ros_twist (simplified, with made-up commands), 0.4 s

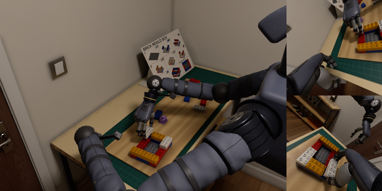R 537 83 77, 0 0 -100, -19 98 0, 58, tips 15 11 124, 24 83 125, 6 83 125, -10 43 56, -22 42 50. L 560 342 106, 0 0 -100, -76 65 0, 42, tips 15 -18 124, 23 -75 125, 7 -75 125, -10 -40 66, -21 -39 60. Camera -77 727 852, 58 -60 -55, -73 -68 -4

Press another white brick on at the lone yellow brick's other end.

right_twist: {linear: {x: -0.007, y: -0.002, z: -0.041}, angular: {x: 0.00, y: 0.00, z: 0.01}}
right_gripper: {position: 0.043}
right_thumb: {thumb_x: 0.000, thumb_y: 0.000, thumb_z: 0.000}
right_index: {index_x: 0.000, index_y: 0.000, index_z: 0.000}
right_middle: {middle_x: 0.000, middle_y: 0.000, middle_z: 0.000}
right_ring: {ring_x: 0.000, ring_y: 0.000, ring_z: 0.000}
right_little: {little_x: 0.000, little_y: 0.000, little_z: 0.000}
left_twist: {linear: {x: 0.000, y: 0.000, z: 0.000}, angular: {x: 0.00, y: 0.00, z: 0.00}}
left_gripper: {position: 0.042}
left_thumb: {thumb_x: 0.000, thumb_y: 0.000, thumb_z: 0.000}
left_index: {index_x: 0.000, index_y: 0.000, index_z: 0.000}
left_middle: {middle_x: 0.000, middle_y: 0.000, middle_z: 0.000}
left_ring: {ring_x: 0.000, ring_y: 0.000, ring_z: 0.000}
left_little: {little_x: 0.000, little_y: 0.000, little_z: 0.000}
